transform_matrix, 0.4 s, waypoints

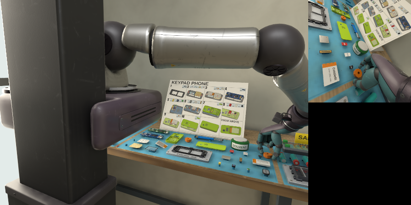R 490 -391 816, 0 0 -100, 70 72 0, 23, tips 15 20 124, 15 73 125, 6 43 75, -10 40 66, -21 39 59. Base. Camera -334 -307 1130, 89 43 -17, 44 -90 2
matrix: -0.716 0.698 0.002 0.490 0.698 0.716 0.002 -0.391 0.000 0.003 -1.000 0.816; gripper: 0.023; thumb: 0.015 0.020 0.124; index: 0.015 0.073 0.125; middle: 0.006 0.043 0.075; ring: -0.010 0.040 0.066; little: -0.021 0.039 0.059
base: 0.000 0.000 0.000

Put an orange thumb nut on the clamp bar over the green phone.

matrix: -0.716 0.698 0.003 0.490 0.698 0.716 0.002 -0.391 -0.001 0.003 -1.000 0.816; gripper: 0.017; thumb: 0.015 0.025 0.124; index: 0.015 0.069 0.125; middle: 0.006 0.044 0.075; ring: -0.010 0.040 0.067
